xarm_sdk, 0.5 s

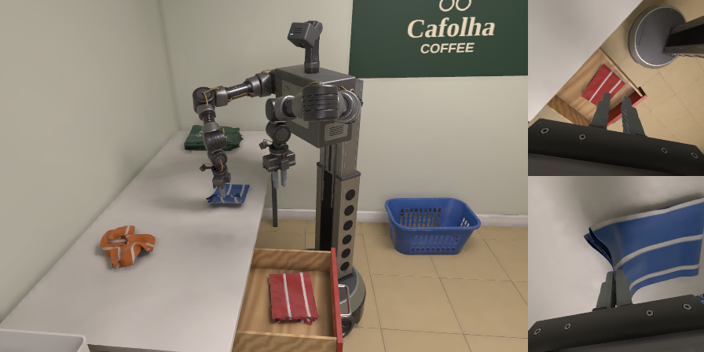R 462 -104 874, -8 -11 -99, -57 -81 14, 4. L 361 263 1071, -1 -1 -100, -100 0 1, 20. Base. Camera 932 1306 1723, -39 -80 -46, -89 46 -4
right.set_servo_cartesian([461.7, -104.3, 874.2, 172.2, -0.1, -35.4])
right.set_gripper_position(29)
left.set_servo_cartesian([361.2, 262.7, 1070.9, 179.7, -0.3, -90.0])
left.set_gripper_position(154)
base.move(0.0, 0.0, 0.0)

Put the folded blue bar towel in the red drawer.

right.set_servo_cartesian([438.2, -138.3, 940.0, 175.9, 0.4, -35.4])
right.set_gripper_position(0)
left.set_servo_cartesian([360.9, 262.3, 1071.0, 179.7, -0.3, -90.0])
